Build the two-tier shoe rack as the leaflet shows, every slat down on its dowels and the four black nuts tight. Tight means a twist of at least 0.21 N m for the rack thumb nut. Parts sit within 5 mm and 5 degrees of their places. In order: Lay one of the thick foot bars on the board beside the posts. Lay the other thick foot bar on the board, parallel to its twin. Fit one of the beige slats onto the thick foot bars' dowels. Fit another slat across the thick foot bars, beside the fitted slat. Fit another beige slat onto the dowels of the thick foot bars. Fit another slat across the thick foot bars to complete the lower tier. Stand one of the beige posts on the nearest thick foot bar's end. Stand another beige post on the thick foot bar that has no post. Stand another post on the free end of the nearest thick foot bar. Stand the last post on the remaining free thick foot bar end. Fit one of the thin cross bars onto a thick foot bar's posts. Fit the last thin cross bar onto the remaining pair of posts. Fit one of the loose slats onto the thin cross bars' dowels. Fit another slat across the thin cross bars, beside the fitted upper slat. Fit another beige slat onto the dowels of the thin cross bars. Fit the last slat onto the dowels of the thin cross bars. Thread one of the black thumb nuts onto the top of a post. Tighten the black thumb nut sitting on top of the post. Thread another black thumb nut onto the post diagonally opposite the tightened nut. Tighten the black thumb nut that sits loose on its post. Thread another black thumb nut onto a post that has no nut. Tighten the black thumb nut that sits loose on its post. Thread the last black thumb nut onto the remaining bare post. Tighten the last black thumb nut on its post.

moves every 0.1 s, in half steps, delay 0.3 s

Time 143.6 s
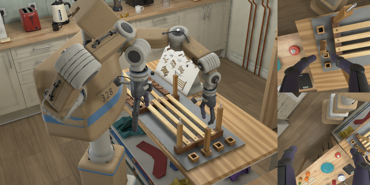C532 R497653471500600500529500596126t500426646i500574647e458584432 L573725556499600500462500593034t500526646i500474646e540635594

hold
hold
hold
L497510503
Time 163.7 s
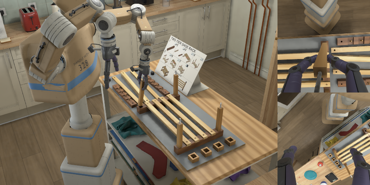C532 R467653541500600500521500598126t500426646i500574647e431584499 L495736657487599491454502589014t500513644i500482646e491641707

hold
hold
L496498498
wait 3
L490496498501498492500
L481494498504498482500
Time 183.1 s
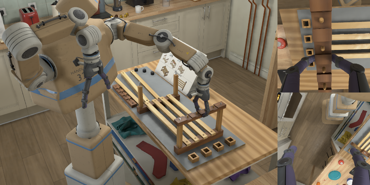C532 R455653506500600500552500585126t500426646i500574647e407584479 L569730578500600500453500588030t500523645i500476646e524643607

Lt500493498i500511497
Lt500501500i500499500
Lt500503500i500497500
Lt500505500i500495500
Lt500508500i500492500
Lt500507500i500494500
Lt500504500
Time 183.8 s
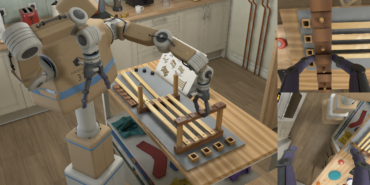C532 R455653506500600500552500585126t500426646i500574647e407584479 L569730578500600500453500588035t500526645i500474647e524643607

L494494505i500499500
L494484505
L493466507
L491438511500502500500
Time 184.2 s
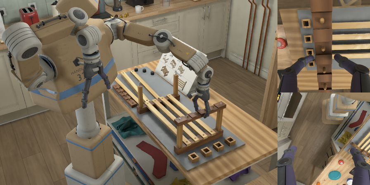C532 R455653506500600500552500585126t500426646i500574647e407584479 L569730578500600500453500588049t500534645i500467646e524643607

L484424523500510500500
L470446554500528502500
L457478583500546502500
L454508599500556500500
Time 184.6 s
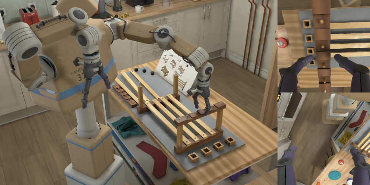C532 R455653506500600500552500585126t500426646i500574647e407584479 L569723578500600500453500588050t500534645i500467646e526638610

L452530600500556502500e513496609
L450542598500556502500
L450544594500556502500
L452542592502556502500
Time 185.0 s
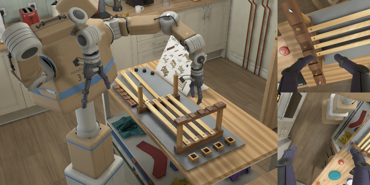C532 R454653506500600500552500585126t500426646i500574647e407584479 L563717592501600500480500598050t500534645i500467646e533630634

L452544596502558502500
L452542592500556502500
L452542592500554502500
L452542594500556500500e469532582
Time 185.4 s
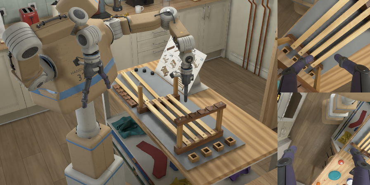C532 R455653507500600500552500585126t500426646i500574647e407584479 L553727612500600500521500598050t500534645i500467646e533631656

Re504500498 L452542592500556500500e461538583
L452542594500556500500e455532579
L454542593500556500500e452526570
L452542592502558498500e446522570
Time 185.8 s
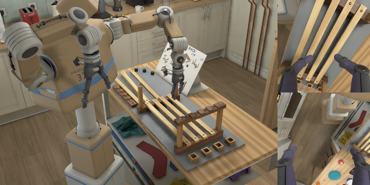C532 R455653507500600500552500585126t500426646i500574647e407584479 L544737632500600500558501581050t500534645i500467646e527636674

L452540594500558498500
L454540593500556500500
L454542593500556500500
L455542591500556498500
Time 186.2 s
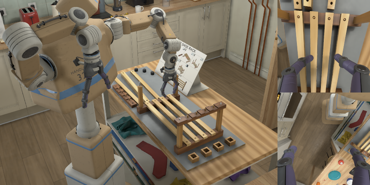C532 R455653507500600500552500585126t500426646i500574647e407584479 L534746652500600500586500551050t500534645i500467646e517643691

L457538587500552498500
L464528571500542498500
L474518550500530500500
L486508525500518500500
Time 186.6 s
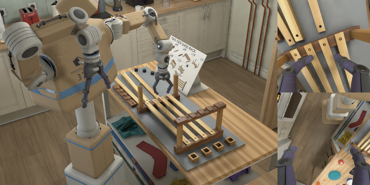C532 R455653507500600500552500585126t500426646i500574647e407584479 L525756671500600500599500512050t500534645i500467646e505644701

hold
hold
hold
hold
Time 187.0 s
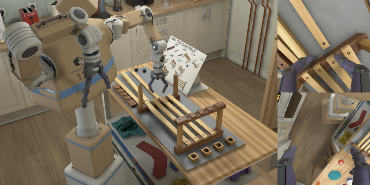C532 R455653507500600500552500585126t500426646i500574647e407584478 L520761683499600500599500489050t500534645i500467646e500643705

hold
L496498500
L498500498
hold
hold
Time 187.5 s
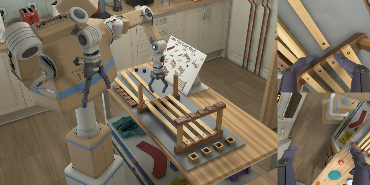C532 R455653507500600500552500585126t500426646i500574647e407584479 L520761683500600500599500488050t500534645i500467646e500643705

L496496500
hold
B501499503
B503498512
B506495525
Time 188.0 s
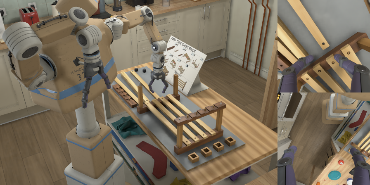C532 R455653507500600500552500585126t500426646i500574647e407584479 L520761683500600500599500488050t500534645i500467646e501644705

B509492539
B511490551
B514488561
B516487568
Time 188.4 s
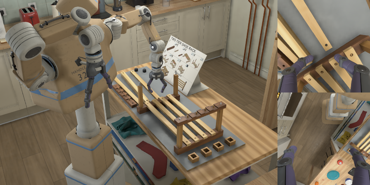C532 R458653507500600500549500587126t500426646i500574647e412584477 L517761685500600500600500492050t500534645i500467646e497644706

B518486575
B518485578
B518485577
B518486574
